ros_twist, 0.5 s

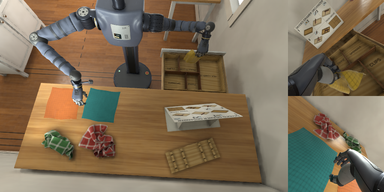R 540 -267 217, 3 0 -100, 100 -6 3, 39, tips 15 20 125, 21 73 125, 4 74 125, -13 74 122, -28 76 109. L 78 605 248, -5 0 -100, -100 3 5, 0, tips 14 -37 125, 22 -50 126, 3 -51 127, -12 -47 122, -28 -49 109. Base. Camera 788 196 1202, -30 -1 -95, -7 100 1

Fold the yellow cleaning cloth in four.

right_twist: {linear: {x: 0.000, y: 0.000, z: 0.000}, angular: {x: 0.00, y: 0.00, z: 0.00}}
right_gripper: {position: 0.038}
right_thumb: {thumb_x: 0.000, thumb_y: 0.000, thumb_z: 0.000}
right_index: {index_x: 0.000, index_y: 0.000, index_z: 0.000}
right_middle: {middle_x: 0.000, middle_y: 0.000, middle_z: 0.000}
right_ring: {ring_x: 0.000, ring_y: 0.000, ring_z: 0.000}
right_little: {little_x: 0.000, little_y: 0.000, little_z: 0.000}
left_twist: {linear: {x: 0.164, y: -0.051, z: 0.077}, angular: {x: 0.00, y: -0.09, z: -0.34}}
left_gripper: {position: 0.000}
left_thumb: {thumb_x: 0.000, thumb_y: 0.000, thumb_z: 0.000}
left_index: {index_x: 0.000, index_y: 0.000, index_z: 0.000}
left_middle: {middle_x: 0.000, middle_y: 0.000, middle_z: 0.000}
left_ring: {ring_x: 0.000, ring_y: 0.000, ring_z: 0.000}
left_little: {little_x: 0.000, little_y: 0.000, little_z: 0.000}
cmd_vel: {linear: {x: 0.000, y: 0.000}, angular: {z: 0.000}}
